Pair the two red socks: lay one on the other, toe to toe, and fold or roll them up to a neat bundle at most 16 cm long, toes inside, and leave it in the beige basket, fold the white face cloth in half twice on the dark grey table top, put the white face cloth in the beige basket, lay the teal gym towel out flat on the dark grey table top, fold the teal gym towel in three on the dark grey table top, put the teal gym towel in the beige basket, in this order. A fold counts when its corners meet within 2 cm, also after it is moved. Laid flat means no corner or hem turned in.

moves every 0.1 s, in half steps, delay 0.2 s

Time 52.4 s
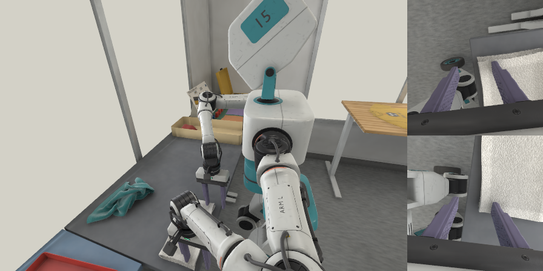C528 R508661395505599490407508535062e504569473 L490661338506600500407506535062e531575281

R501452508496500500500 L498456501502512495500
R493442520493500503500 L484448504502524499497
R487434539490500506500 L471440509503546503500
R481436555485502510500 L460442513507566506500
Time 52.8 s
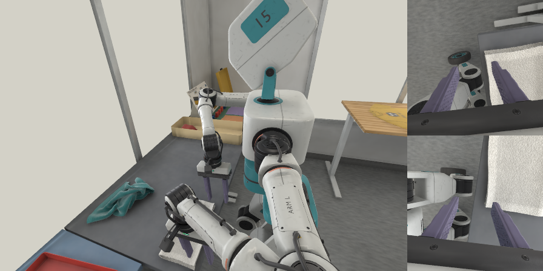C528 R510651394507599488407511535062e504565476 L492652337512599502408510539062e534574281

R476458565481502512500 L453464516507578508500
R476484570481500512500 L449486518506584509495
R476498571481500512500 L446498517503586507500
R476498571481502512497 L446498517503586507497
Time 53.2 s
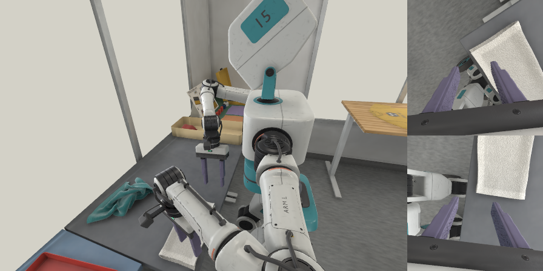C528 R506639406500597476407508535062e509559495 L484641340508600502435504576059e527574282

R476494570481502512500 L448494516503586507500
R479492566481502512500e571518595 L452492514501582508500
R482488552485502510500 L462490513500566506500
R487486537490500506500 L473488508500546504500
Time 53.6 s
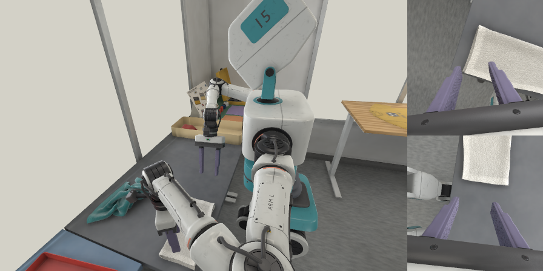C528 R501638421491592462406505535059e520563520 L472640343504600501494500600051e517574285

R492492518 L486492503501524502500
R498498505 L494498502501506502500
L500500500
hold
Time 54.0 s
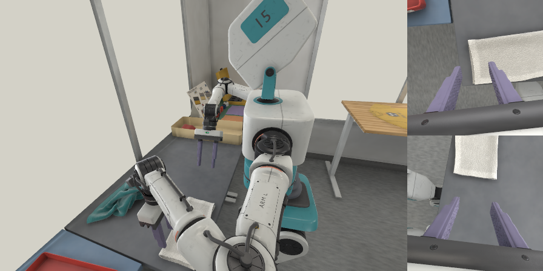C528 R498635430486588454406503535059e531565531 L466638345501600500530500595051e513574287

hold
hold
L507526497504500499500
L516554496507500497500
